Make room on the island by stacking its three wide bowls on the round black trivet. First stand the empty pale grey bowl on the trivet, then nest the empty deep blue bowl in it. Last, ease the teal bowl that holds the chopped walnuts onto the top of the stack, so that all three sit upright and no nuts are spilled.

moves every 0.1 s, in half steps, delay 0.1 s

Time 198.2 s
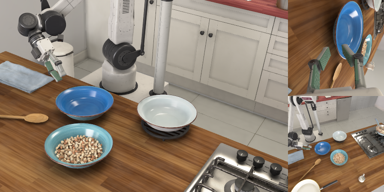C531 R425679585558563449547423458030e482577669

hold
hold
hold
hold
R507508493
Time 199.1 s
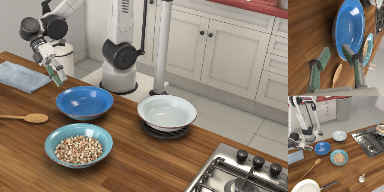C531 R428683580558563448547423457030e481577668

R547554458
R536544470
R525534479
hold
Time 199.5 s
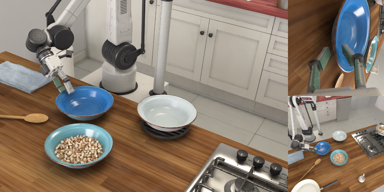C531 R435692574558563448547423457030e476577665

R506510495
hold
hold
hold
R500500500500500500470
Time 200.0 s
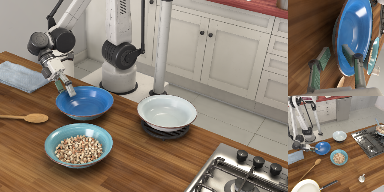C531 R436694573558563448547423457030e474578663

hold
hold
hold
hold
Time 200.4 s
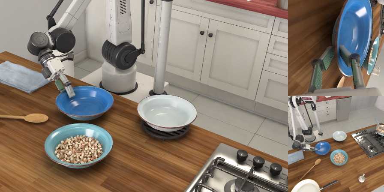C531 R436694573558563448547423457011e474578663

hold
R500498500
R500494500
R500486500
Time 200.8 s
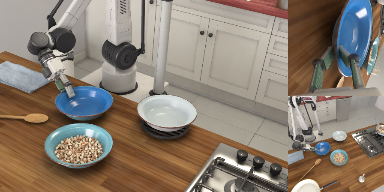C531 R436694573557564448547423458006e474578663

R500472500
R500456500498500499500
R499438502
R499422502
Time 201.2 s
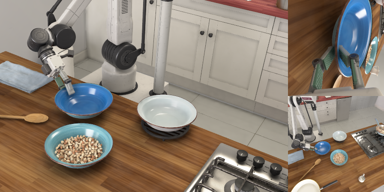C531 R436690573557565449548424456006e478577666

R499420502
R500426500
R500444500
R500460500
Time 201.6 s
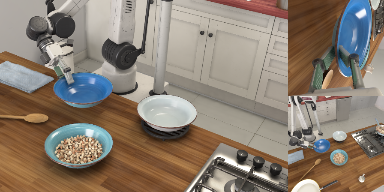C531 R436677573557565449548424456006e486578673

hold
hold
hold
hold
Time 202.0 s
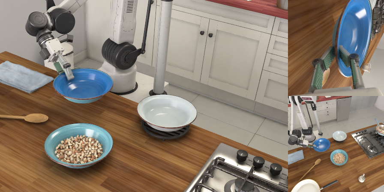C531 R436674573557565449548424457006e488578675

R511494498
R523488495
R551478490496500495500
R575470485
R601464479
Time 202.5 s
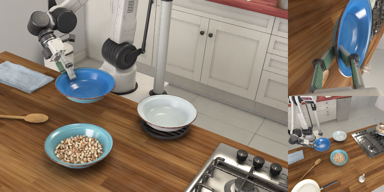C531 R439673572557565449548424456006e491578677

R619462477
R629462474
R635464473
R635468473
